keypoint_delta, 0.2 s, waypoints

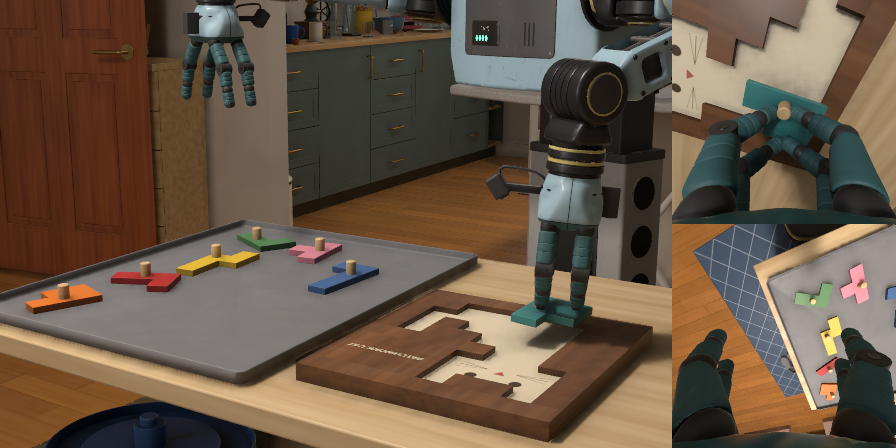R -182 159 1555, -1 100 0, 59 1 -81, 112, tips 19 -66 131, 19 66 131, -19 66 131, -19 -66 131. L 240 328 1056, -8 100 -2, 26 4 96, 7, tips 19 12 130, 19 -12 131, -19 -6 128, -19 4 128. Base. Camera 1188, 0 23 97, 100 1 0

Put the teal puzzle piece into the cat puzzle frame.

R500500500i500500500m500500500 L496510502497499492501499506t500482491i500531481m500522486r500479486 B500500500
